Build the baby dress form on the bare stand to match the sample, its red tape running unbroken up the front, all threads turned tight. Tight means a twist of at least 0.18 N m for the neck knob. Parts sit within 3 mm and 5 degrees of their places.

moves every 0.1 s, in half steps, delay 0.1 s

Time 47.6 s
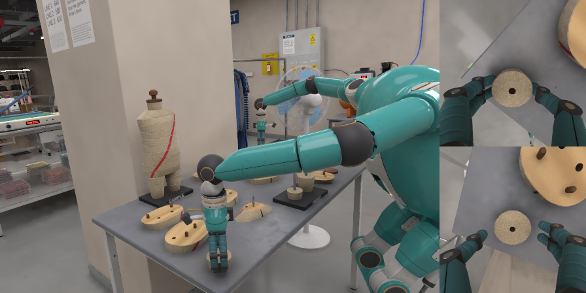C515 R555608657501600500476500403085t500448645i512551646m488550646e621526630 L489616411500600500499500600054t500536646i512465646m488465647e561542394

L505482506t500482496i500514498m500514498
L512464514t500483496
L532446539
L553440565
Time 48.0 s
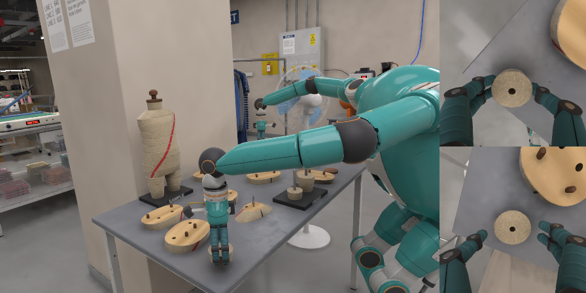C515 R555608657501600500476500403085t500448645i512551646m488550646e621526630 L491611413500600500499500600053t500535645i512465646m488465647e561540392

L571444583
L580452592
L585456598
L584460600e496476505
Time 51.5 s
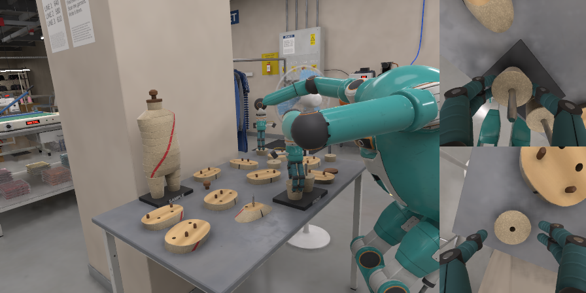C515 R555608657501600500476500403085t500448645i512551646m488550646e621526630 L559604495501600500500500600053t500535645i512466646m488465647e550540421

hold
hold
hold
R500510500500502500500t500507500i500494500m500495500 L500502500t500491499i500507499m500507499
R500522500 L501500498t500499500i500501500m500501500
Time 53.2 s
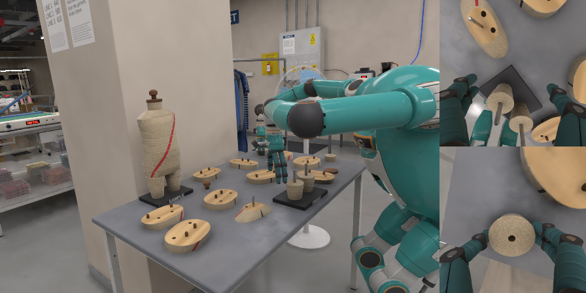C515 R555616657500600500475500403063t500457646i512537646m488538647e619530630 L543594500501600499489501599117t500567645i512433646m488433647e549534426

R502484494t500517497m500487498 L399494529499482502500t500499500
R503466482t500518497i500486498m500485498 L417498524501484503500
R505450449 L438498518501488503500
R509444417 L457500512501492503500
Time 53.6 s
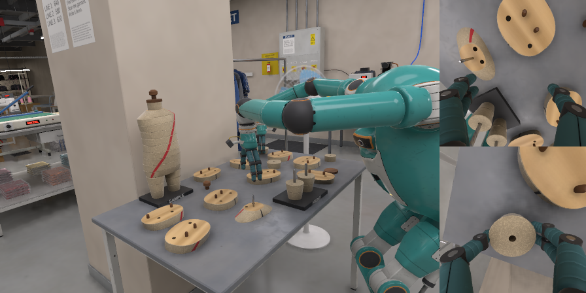C515 R556613656500600500475500403060t500460645i512536646m488538647e621527630 L518593507501600500474501596120t500569646i512432647m488433647e548533438

R514450393 L477500505
R515460379 L491500501
R517468373 L498500499499500502500
R517470373
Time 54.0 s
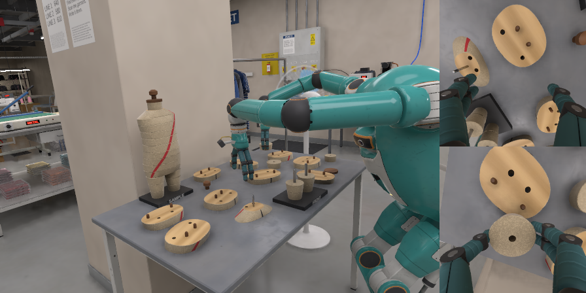C515 R558602634500600501475501403060t500460645i512536646m488537647e629519631 L512593508500600500470500595120t500569646i512432647m488433647e549533443

R517472373
R517472373e490492497
R515472373e476494495
R515472373
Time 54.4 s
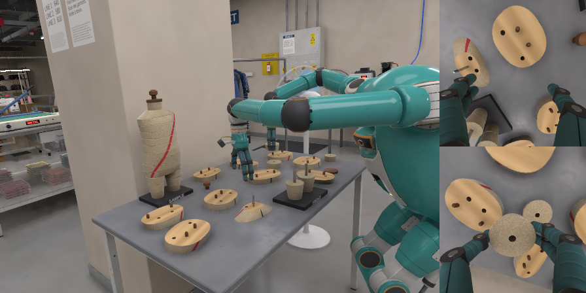C515 R562596607500600501475501403060t500460645i512536646m488537647e629516630 L512593508500600500470500595120t500569646i512432647m488433647e549533443

R517474373
R517474373
R517472373
R515472373e417510470
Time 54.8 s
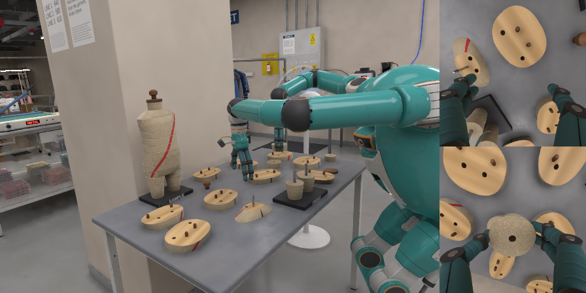C515 R565590580500600501475501403060t500460645i512536646m488537647e620518628 L512593508500600500470500595120t500569646i512432647m488433647e549533443

R515472373e408508461
R517474373e398510445
R517474373e396504432
R517476373
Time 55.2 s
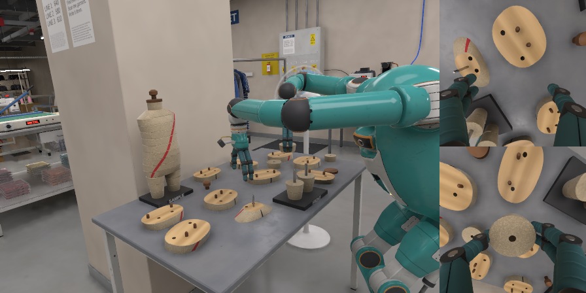C515 R569584552500600501475501403060t500460645i512536646m488537647e600520620 L512593508500600500470500595120t500569646i512432647m488433647e549533443

R517476371
R518484374 L502504501
R515492385
R512506401e443500409
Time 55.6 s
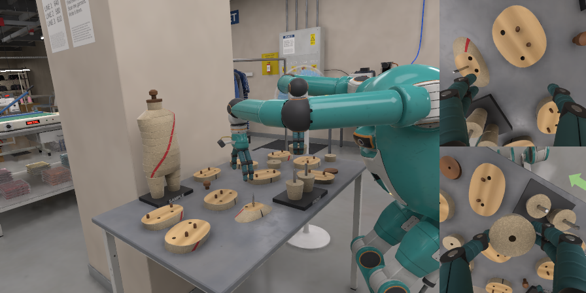C515 R572579525501600501475501403060t500460645i512536646m488537647e578521599 L512593508500600500470500595120t500569646i512432647m488433647e549533443

R508518435
R504524468
R501516490
hold
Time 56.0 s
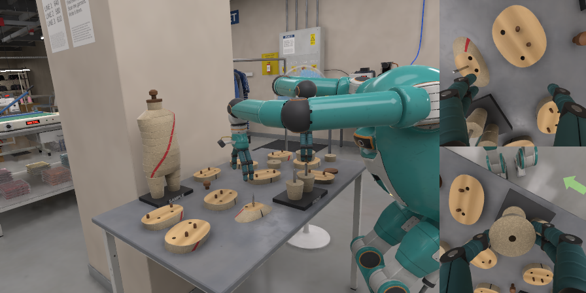C515 R574582510501600501475501403060t500460645i512536646m488537647e569522584 L513593508500600500470500595120t500569646i512432647m488433647e549533443

R500500500
hold
hold
R500504500499500502500
R500508500499500504500
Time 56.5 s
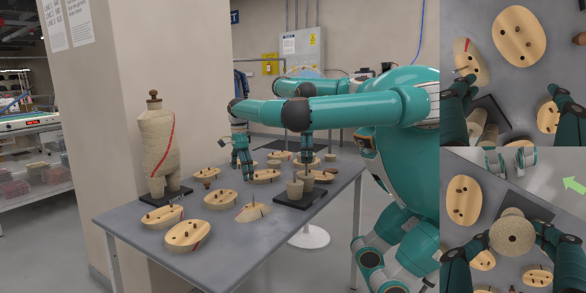C515 R574583510500600500475501403060t500460645i512536646m488537647e569523584 L513593508500600500470500595120t500569646i512432647m488433647e549533443

R500514500501500504500
R500522500
R500548500
R500566500
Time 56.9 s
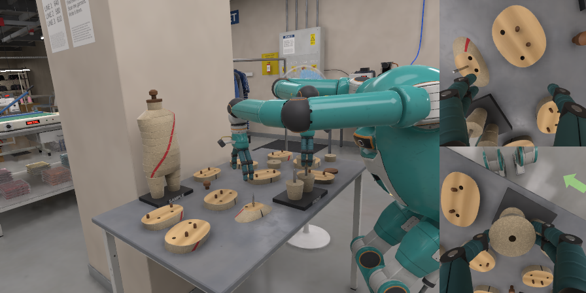C515 R574587510498600501475500403060t500460645i512536646m488537647e569524584 L513593508500600500470500595120t500569646i512432647m488433647e549533443

R500554500
R500530500
R500512500
hold
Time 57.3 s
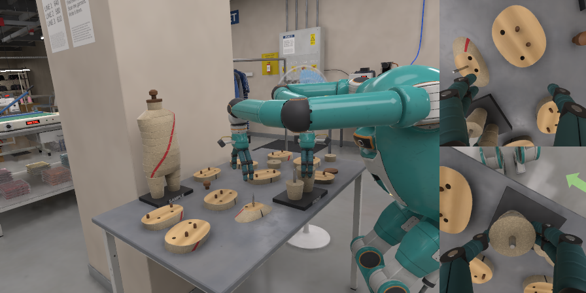C515 R574597510498600501475500403060t500460645i512536646m488537647e568531584 L513593508500600500470500595120t500569646i512432647m488433647e549533443

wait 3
R500500500t500509499i500493499m500493499
R500498500t500501500i500499500m500499500
Rt500498500i500501500m500501500
Rt500498500i500503500m500503500
Rt500497500i500504500m500504500
R500496500t500493500i500510500m500509500
R500480500t500490500i500512500m500511500
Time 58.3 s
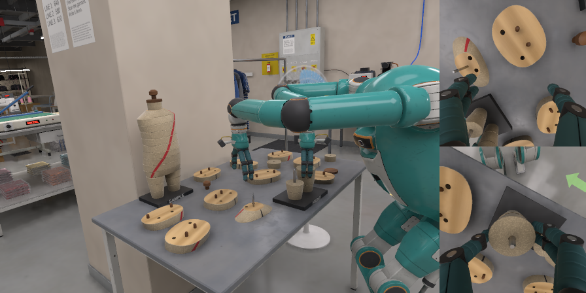C515 R574597510498600501475500403066t500456645i512539647m488540647e568531584 L513593508500600500470500595120t500569646i512432647m488433647e549533443

R498462506t500493500
R489444528500502500500t500497500
R479436554500504500500
R472452590501504498500
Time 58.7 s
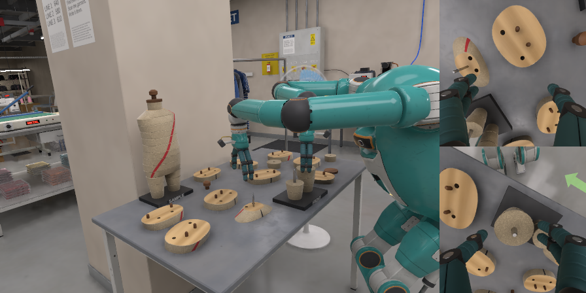C515 R573589512498600501475500403085t500448645i512550647m488550647e570527586 L513593508500600500470500595120t500569646i512432647m488433647e549533443

R470480616e575480609
R474504630499502497500e593488613
R480518630e599496600
R484526631e602498584
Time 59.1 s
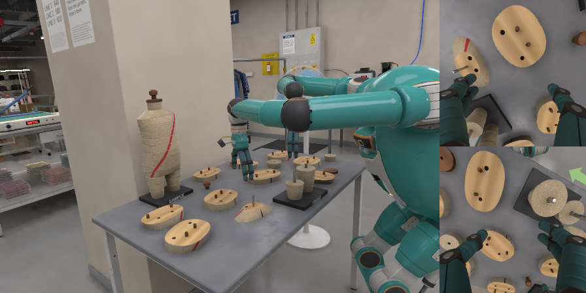C515 R567584535499600500472500404085t500448645i512550647m488551647e585522608 L513593508500600500470500595120t500569646i512432647m488433647e549533443

R484528631502498501500e601492571
R485532629501496498500
R485534629
R487538628
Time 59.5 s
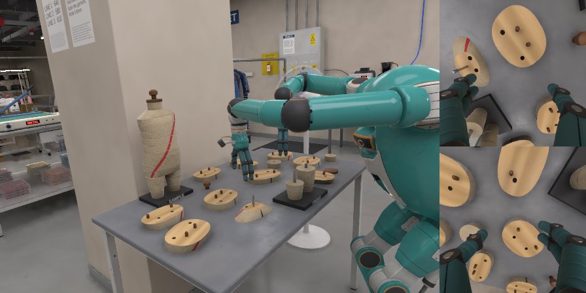C515 R564590563500600499473499404085t500448645i512550647m488551647e607521624 L513593508500600500470500595120t500569646i512432647m488433647e549533443

R488542624502498501500
R489552608
R490560585500498500500
R493556548
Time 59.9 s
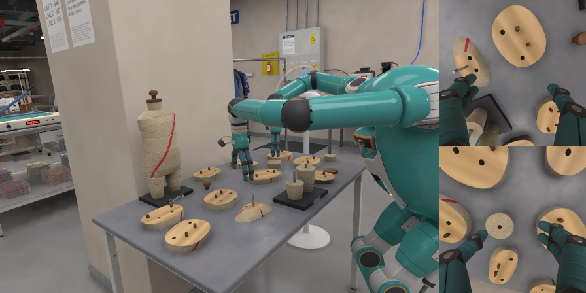C515 R561599589500600499474499403085t500448645i512550647m488551647e621520629 L513593508500600500470500595120t500569646i512432647m488433647e549533443

R497542518
R499522502502500501500
hold
hold
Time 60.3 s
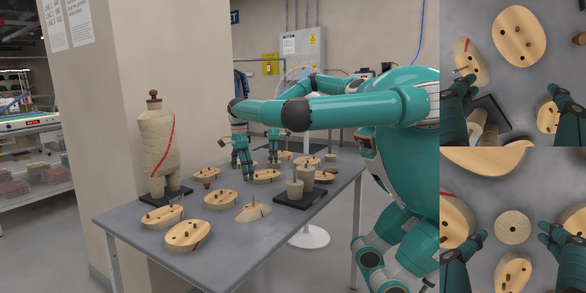C515 R561608595501600499475500403085t500448645i512550647m488551647e621523630 L513593508500600500470500595120t500569646i512432647m488433647e549533443

hold
hold
hold
R501510498500502500500t500507500i500496500m500496500
R501522498t500508500i500495500m500495500
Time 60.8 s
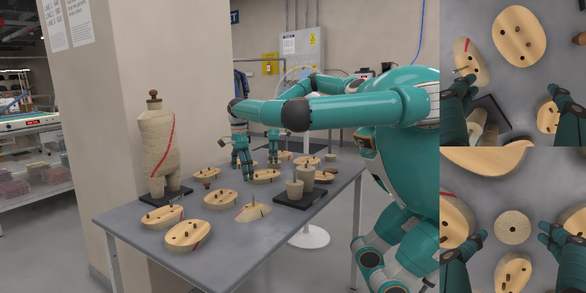C515 R561608595500600500475500403085t500448645i512550647m488551647e621523630 L513593508500600500470500595120t500569646i512432647m488433647e549533443

R500530500t500506500i500495500
R498532499t500502500i500495500m500495500
R500526500i500495500m500495500e490506499
R500516500i500495500m500495500e492502500
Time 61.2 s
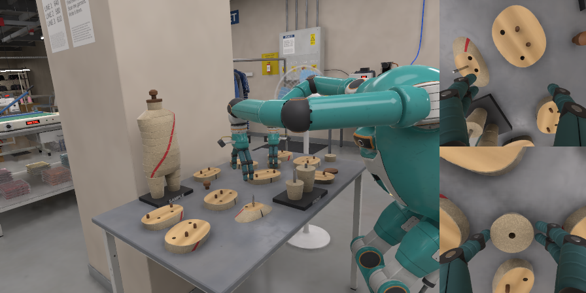C515 R561615595501600500474500403073t500455646i512545647m488545647e620525629 L513593508500600500470500595120t500569646i512432647m488433647e549533443

R500508500t500502500i500495500m500495500e498502499
Rt500504500i500495500m500495500e498504499
Rt500505500i500495500m500495500
Rt500505500i500495500m500495500
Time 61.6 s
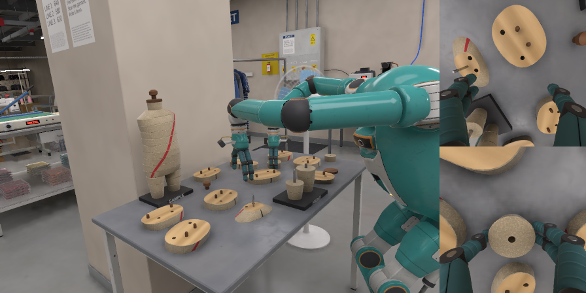C515 R561616595501600500474500403066t500456646i512540647m488540647e619526629 L513593508500600500470500595120t500569646i512432647m488433647e549533443

Rt500499500i500495500m500499500
Rt500503500i500498500m500498500
Rt500510499i500494499m500493499
R500496500t500518497i500490498m500488498
R499482496t500518497i500488498m500487498
R498466485t500518497i500486498m500486498
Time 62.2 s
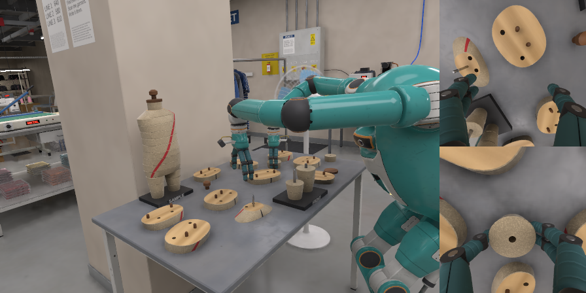C515 R561616595501600500474500403060t500460645i512536646m488538647e619525629 L513593508500600500470500595120t500569646i512432647m488433647e549533443

R499450456500498500500t500518497m500485498
R500440425500494500500
R499442401500492500500
R497450388500492500500e438500477
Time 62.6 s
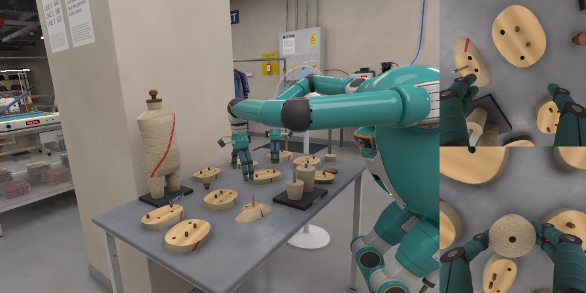C515 R561605583500600500477500403060t500460645i512536646m488537647e617523628 L513593508500600500470500595120t500569646i512432647m488433647e549533443

R497456382501490498500
R498458380501490498500
R500460379498490499500
R500462379498492499500
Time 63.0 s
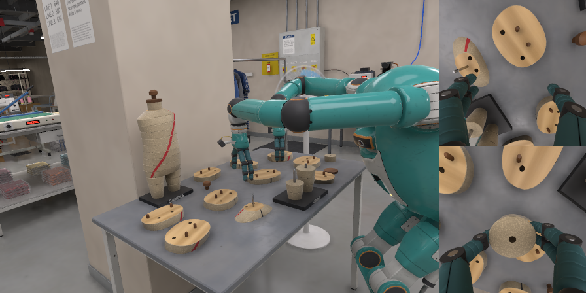C515 R560595558501600500484500401060t500460645i512536646m488537647e602525621 L513593508500600500470500595120t500569646i512432647m488433647e549533443

R500462380500492500500e411498424
R498462380500490500500e415490417
R498462380498490499500
R500464379498490499500
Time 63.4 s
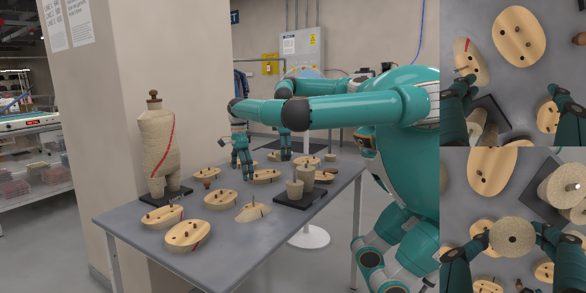C515 R560587532500600500491500400060t500460645i512536646m488537647e583524606 L513593508500600500470500595120t500569646i512432647m488433647e549533443

R498466378500490500500
R498472380500490500500
R499484391500492500500e458488395
R500498406497494501500
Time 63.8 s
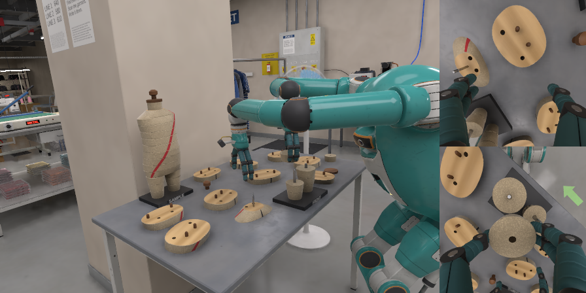C515 R559580506501600501498501400060t500460645i512536646m488537647e569523583 L513593508500600500470500595120t500569646i512432647m488433647e549533443

R501512437497496501500
R499520468
R499514491
R501506498500498500500
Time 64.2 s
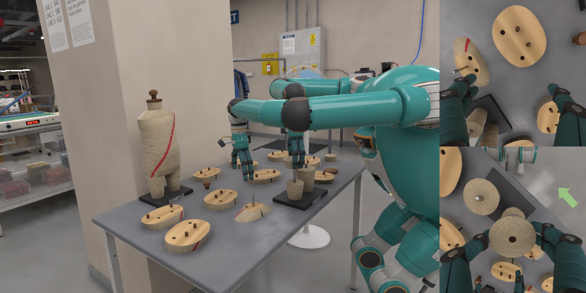C515 R559582495501600500500500400060t500460645i512536646m488537647e564523570 L513593508500600500470500595120t500569646i512432647m488433647e549533443

hold
hold
hold
R499504502499500502500
R500510500499500504500
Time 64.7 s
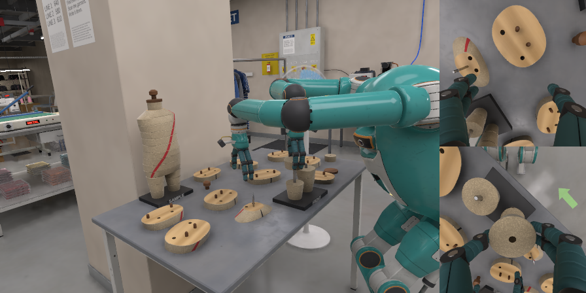C515 R560583495500600500501500400060t500460645i512536646m488537647e564524569 L513593508500600500470500595120t500569646i512432647m488433647e549533443

R502516501
R502524501
R500546500
R500564500
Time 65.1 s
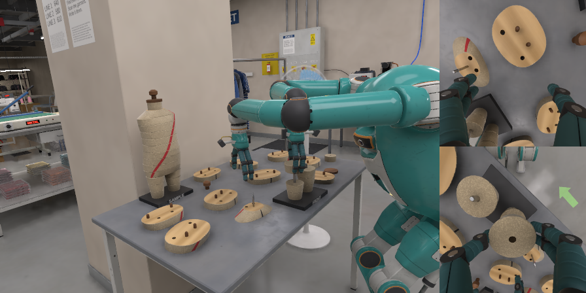C515 R560588495499600500501500400060t500460645i512536646m488537647e564526570 L513593508500600500470500595120t500569646i512432647m488433647e549533443

R500556500
R498532499
R500512500
R500502500
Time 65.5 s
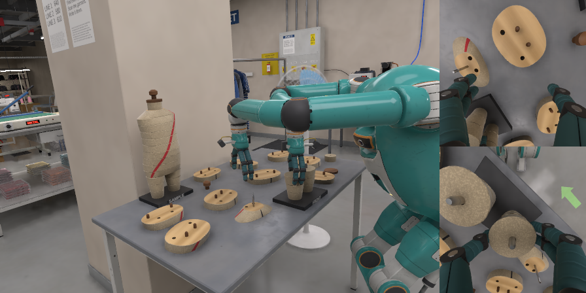C515 R560597495499600500501500400059t500460645i512536646m488537647e564532569 L513593508500600500470500595120t500569646i512432647m488433647e549533443

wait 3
R500500500t500509499i500493499m500493499
R500498500t500501500i500499500m500499500
Rt500498500i500501500m500501500
Rt500498500i500503500m500503500
Rt500497500i500504500m500504500
R500496500t500493500i500510500m500509500
R500482500t500485500i500517500m500516500
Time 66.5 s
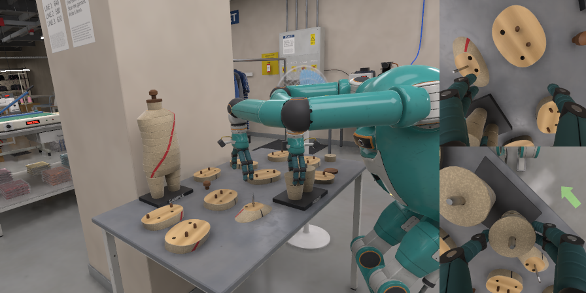C515 R560597495499600500501500400067t500456645i512539647m488541647e564532569 L513593508500600500470500595120t500569646i512432647m488433647e549533443

R499462504t500480500i500523500m500522500
R492440525500496500500t500475500i500526500m500523500e507458525
R484428550500490500500t500484500
R474442582500484500500m500510499
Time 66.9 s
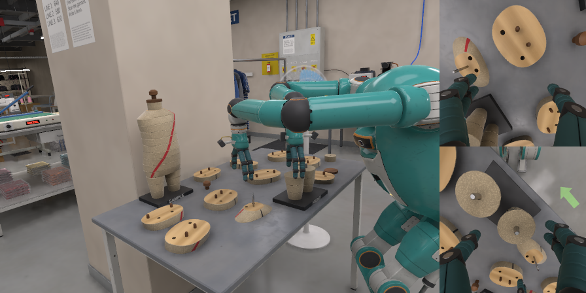C515 R558588498499600500503500400117t500432646i512567647m488565647e565528572 L513593508500600500470500595120t500569646i512432647m488433647e549533443

R469470607501480498500t500497500
R465504619501478498500
R464526621501478498500t500499500
R466542617503478499500m500501500e553516586
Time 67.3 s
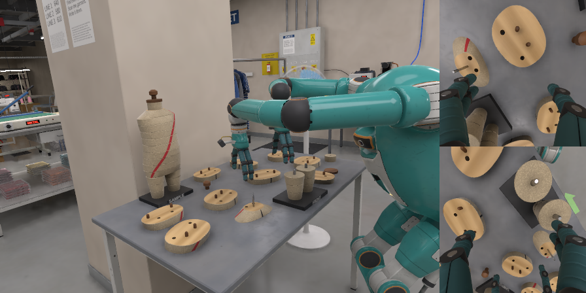C515 R552583521500600499518499402126t500426646i512572647m488571646e572524590 L513593508500600500470500595120t500569646i512432647m488433647e549533443

R467550613503478499500e553512573 L503498499
R469558612503478499500 L518494502500506500500
R469562606500480500500 L541486504500514500500
R474570588500484500500 L572478510500524500500
